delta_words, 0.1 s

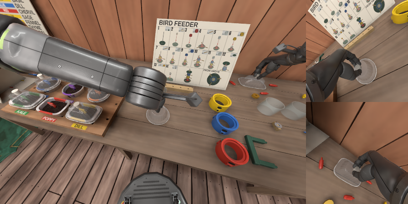R 578 337 463, 0 100 -1, 22 1 98, 8, tips 15 36 124, 24 57 125, 6 61 125, -10 41 58, -22 41 52. L 25 336 246, 0 100 0, -22 0 -97, 10, tips 15 -34 124, 23 -59 125, 6 -59 125, -10 -42 57, -22 -41 51. Base. Camera 394, 1 77 63, 100 -1 0

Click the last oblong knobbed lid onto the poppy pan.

R up 43 near 1 tipaway 0 close 8t502522492i498491496m500489495r500501498l500500500 L up 37 tipaway 0 close 10t502480492i498511496m499509496r499499499l500500500 B500500500
